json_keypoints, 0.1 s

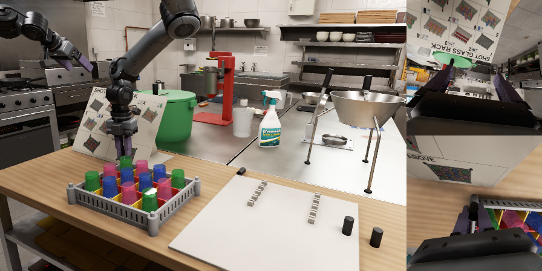R 346 58 937, 2 0 -100, 18 -98 1, 20. L 423 309 1216, 77 0 -64, 0 100 0, 94. Base. Camera -406 -550 1307, 88 36 -31, 38 -92 3
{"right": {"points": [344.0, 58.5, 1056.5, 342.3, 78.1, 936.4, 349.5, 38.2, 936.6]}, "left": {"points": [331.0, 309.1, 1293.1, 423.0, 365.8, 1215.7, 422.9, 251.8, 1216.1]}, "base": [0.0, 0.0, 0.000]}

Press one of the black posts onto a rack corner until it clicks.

{"right": {"points": [344.4, 59.2, 1048.5, 344.7, 68.8, 928.5, 348.2, 49.1, 928.6]}, "left": {"points": [331.1, 309.1, 1293.3, 423.1, 365.8, 1215.9, 423.0, 251.8, 1216.3]}, "base": [-0.2, 0.1, 0.000]}
